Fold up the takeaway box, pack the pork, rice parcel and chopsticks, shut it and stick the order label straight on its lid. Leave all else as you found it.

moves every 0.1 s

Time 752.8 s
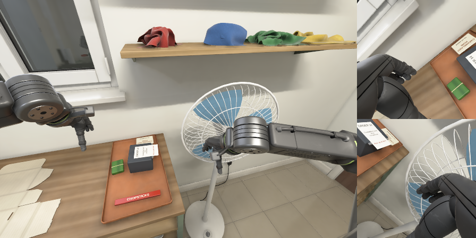C533 R529593331500600500469500595081t513490603i518589604m503590605r489590602l476588586e611557294 L428572335500600500532500405080t513510603i518411604m503410605r489410602l476412586e390524251 E482533

R500499499 L500499499
E510510
E532533
E557560
E570573
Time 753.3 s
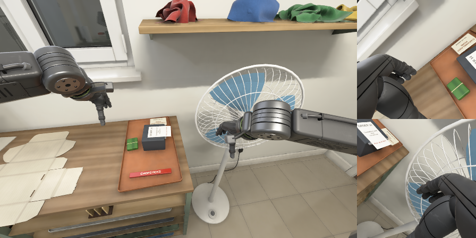C541 R544589327500600500483500599081t513490603i518589604m503590605r489590602l476588586e619554279 L444568346500600500517500402080t513510603i518411604m503410605r489410602l476412586e394521269 E490541

E561563
hold
hold
hold
hold
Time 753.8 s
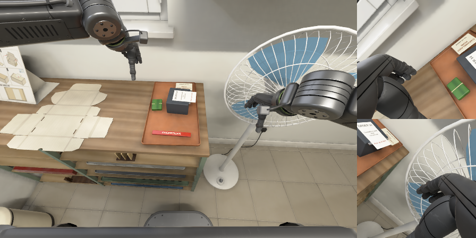C552 R560586321500600500500500600081t513490603i518589604m503590605r489590602l476588586e626551260 L465565356500600500500500400080t513510603i518411604m503410605r489410602l476412586e403518288 E500552

hold
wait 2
B500502500
B500507500
B500515499
B501524498
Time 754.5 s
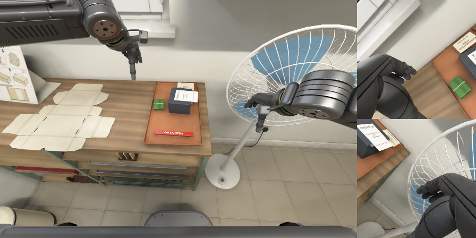C552 R560586321499600500500500600081t513490603i518589604m503590605r489590602l476588586e626551260 L465565356500600500500500400080t513510603i518411604m503410605r489410602l476412586e403518288 E500552

B501533497
B501541497
B501548497
B502554497
B502559496
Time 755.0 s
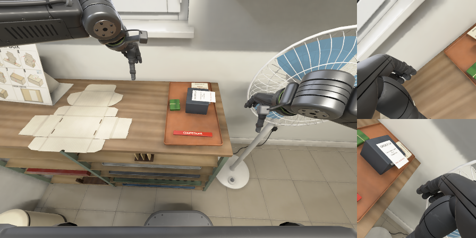C552 R560586321500600500500500600081t513490603i518589604m503590605r489590602l476588586e629551260 L465565356500600500500500400080t513510603i518411604m503410605r489410602l476412586e405518288 E500552

B502564496
B501567495
B501569495
B502571495
B502571496
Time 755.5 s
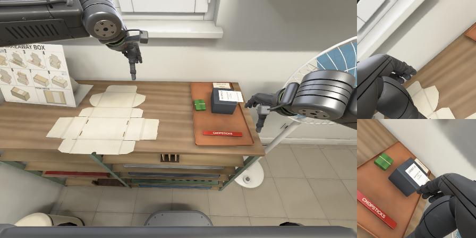C551 R560586321500600500500500600081t513490603i518589604m503590605r489590602l476588586e630551260 L465565356500600500500500400080t513510603i518411604m503410605r489410602l476412586e406518288 E500552

B502569496
L499500499 B502567495
B502564495
B501560496
B501554497
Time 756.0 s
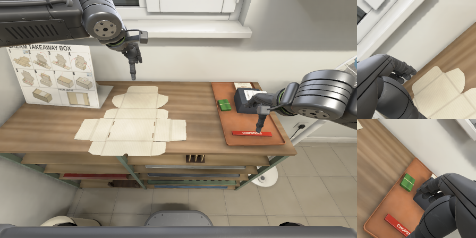C552 R560586321500600500500500600081t513490603i518589604m503590605r489590602l476588586e630551260 L465565356500600500500500400080t513510603i518411604m503410605r489410602l476412586e406518288 E500552

B501548497
B501541497
B501533498
B501524498
B501516499
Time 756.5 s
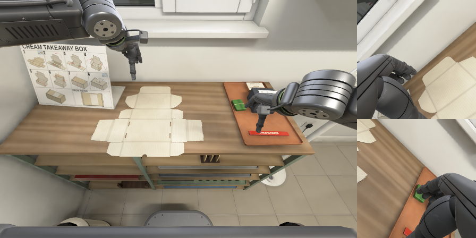C552 R560586321500600500500500600081t513490603i518589604m503590605r489590602l476588586e628551260 L466565356500600500500500400080t513510603i518411604m503410605r489410602l476412586e405518288 E500552

B500508499
hold
hold
hold
hold
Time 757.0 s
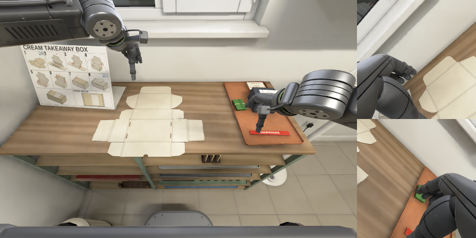C552 R560586321500600500500500600081t513490603i518589604m503590605r489590602l476588586e626551260 L465565356500600500500500400080t513510603i518411604m503410605r489410602l476412586e402518288 E500552

hold
R499498499 L499498499
R500493499e500494501 L500493499e501494501
R500484499e500485501 L500484499e501485501
R500475499e500477501 L500475499e501477500
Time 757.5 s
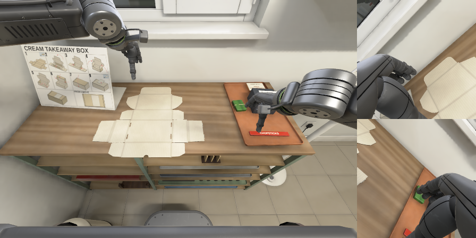C552 R560585321500600500500500600081t513490603i518589604m503590605r489590602l476588586e626551260 L465564356500600500500500400080t513510603i518411604m503410605r489410602l476412586e403518288 E500552

R499469499e499473502 L499469498e501473500
R499468498e499472502 L499468498e501472500
R499469499e499472502 L499469499e500473501
R499470499e500471501 L499470499e500472501
R500471499e500471501 L499471499e500472501
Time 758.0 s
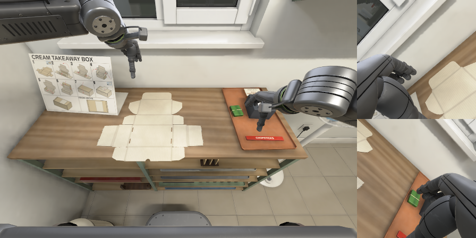C552 R560584321500600500500500600081t513490603i518589604m503590605r489590602l476588586e626551260 L465563356500600500500500400080t513510603i518411604m503410605r489410602l476412586e403518288 E500552

R500476499e500472500 L499475499e500472501
R500484499e500480500 Le501480502
L500492499
L500497499
R499498499
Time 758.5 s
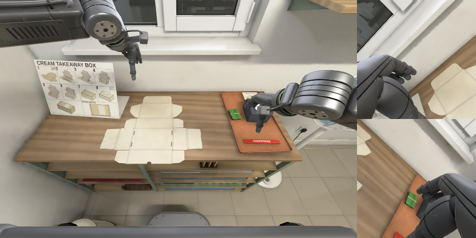C552 R560586321500600500500500600081t513490603i518589604m503590605r489590602l476588586e626551260 L465565356500600500500500400080t513510603i518411604m503410605r489410602l476412586e403518288 E500552

hold
hold
hold
Li499500500m500511500r500504501
Li497500500m500533492r500524499l501513505
Li496500500m501547473r501550481l504539502
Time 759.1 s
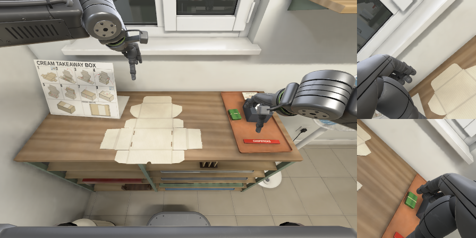C552 R560586321500600500500500600081t513490603i518589604m503590605r489590602l476588586e626551260 L465565356500600500500500400080t513510603i517411604m503425604r489418603l477415587e403518288 E500552

Li496500500m502539461r502549459l506553481
Lm502519467r502529457l505539461
Lr501507472l502515466
Lm500501494l500500481
Ll500500496
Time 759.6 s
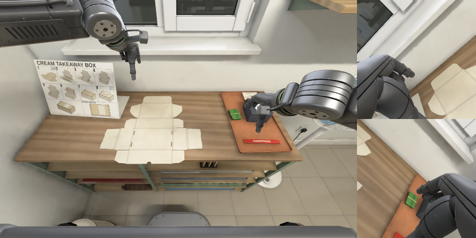C552 R560586321500600500500500600081t513490603i518589604m503590605r489590602l476588586e626551260 L465565356500600500500500400060t513511603i513412604m505463563r491466556l482467553e403518288 E500552

Ll500500498
Ri499500500m500489500r500496501
Ri497500500m500467492r500476499l501487505 Ll501500498
Ri496500500m501452473r501449481l504461502
Ri496500500m502461461r502451459l506447481
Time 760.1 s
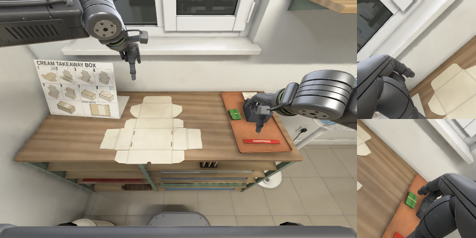C552 R560586321500600500500500600066t513490603i514589604m504547588r488549593l478560591e626551260 L465565356500600500500500400060t513511603i513412604m505463563r491466556l482467550e403518288 E500552

Rm502481467r503472456l505461461
Rr502494472l503484465
Rm500499494r500500490l501499483
Rr500500498
R495503503500497500500t500504501i500492500r500500499l500501497 L496505500500503500500t500496501i500505501
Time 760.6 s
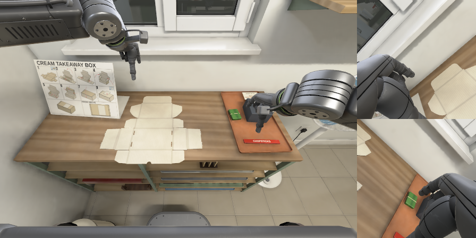C552 R560586321500600500500500600061t513489603i513588604m505536563r492534556l482532553e626551260 L465565356500600500500500400060t513511603i513413604m505463563r491466556l482467550e403518288 E500552

R482512515501490501500t500508500i500486493 L486519503501510499500t500492500i500510497
R469522527502483501500t500511496i500485489 L477534506502517499500t500489496i500512491
R460528535503479501500t500513490i500488488 L470544509503522498500t500487490i500509488
R455531538504476502500t500512487i500497494 L467548511503524498500t500488488i500509489
R455532538504475502500t500510490i500497497 L466549510504524498500t500490490i500503494e475534488
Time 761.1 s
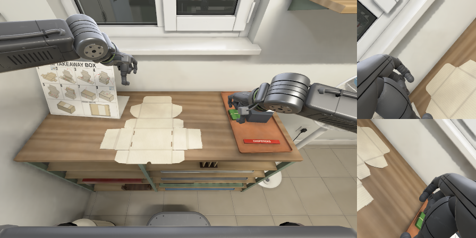C552 R548595332498600502476498597033t513508594i513569592m505536563r492534555l482533550e622554270 L456579359502600502476502403032t513492594i513431593m505463563r491466556l482467550e395528285 E500552

R455533538504475502500t500504500i501496499m500500499 L466549509504524498500t500496495i500504497
R456533538504475502500t500498501i500500499m501500500 L467549509504524498500t500497498
R456533539504475502500t500504498i500497499m501500500 L467549510504524498500t500495499i501506499m500500499r500500499
R456533539504475503500t500514494i501490497m500500498r500500498l500500498e466516537 L467550511504524498500t500499500i500501500m500500499r501500500
R455532540504476503500t500502498i500499501m499500500r499500500l501500500e464514536 L467550511504524498500m501500500r501500500
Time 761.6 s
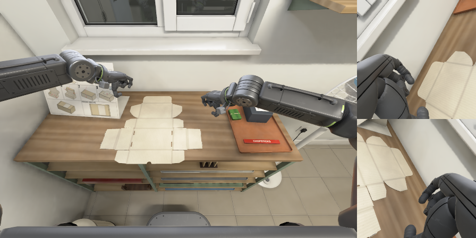C552 R530608348495600504445494583019t513518590i514561590m506536561r492534554l482533549e611562286 L444599364506600505445507417025t513487590i513435591m505463562r492466555l483467550e387541282 E500552

R456533540504476503500i500503501r500500501 L466549511504525498500m500500501r500500501
R456532540505476502500t500494501m500500501l500500501 L467549510504525498500r499500500
R456532540505475502500 L467549510504525498500
R457534538505476502500 L469551510504524498500
R461540534504479503500 L473555509504521498500
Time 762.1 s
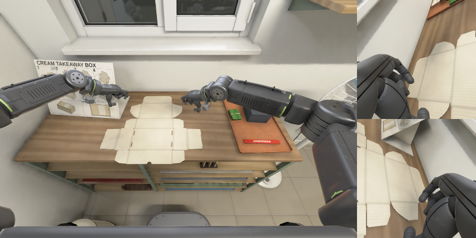C552 R513621364491599506421489560027t513513591i514567591m505536562r492534556l482533550e594567299 L431619368510599506421512440026t513488591i513434591m505463563r491466555l482467550e388557283 E500552

R469546527504483503500 L480558506504517498500
R479551517 L489559503503511499500e524538516
R489553508502495501500 L496557500
R495554502 L500555499
R498549499 L502548498
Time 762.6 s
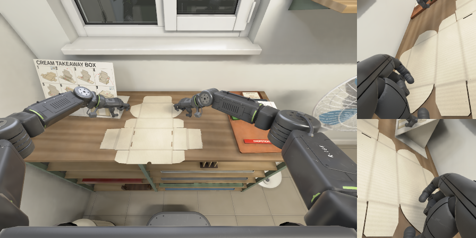C552 R505641370488599506414486549027t513513591i514567591m505536562r492534556l482533550e579580302 L427642370513599507414515450026t513488591i513434591m505463563r491466555l482467550e397572289 E500552

R499534499 L502533498
hold
hold
hold
hold
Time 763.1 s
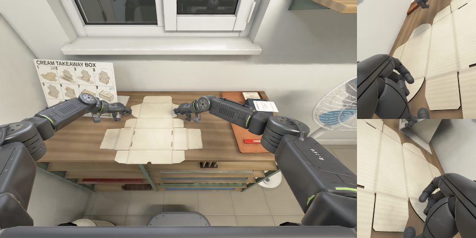C552 R505648370488599507414486550027t513513591i514567591m505536562r492534556l482533550e575585301 L427648370512599507414514450026t513488591i513434591m505463563r491466555l482467550e401577290 E500552

hold
hold
L502498499
R501498498 L502497498
hold
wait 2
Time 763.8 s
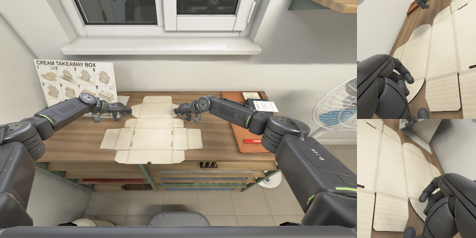C552 R505648370488599507414486550027t513513591i514567591m505536562r492534556l482533550e575585301 L427648370512599507414514450026t513488591i513434591m505463563r491466555l482467550e400577290 E500552

R501509498 L501509498
R501519498 L502519498
R501527498e485513497 L503527498
R500529498 L503528498
R501521498 L502521498
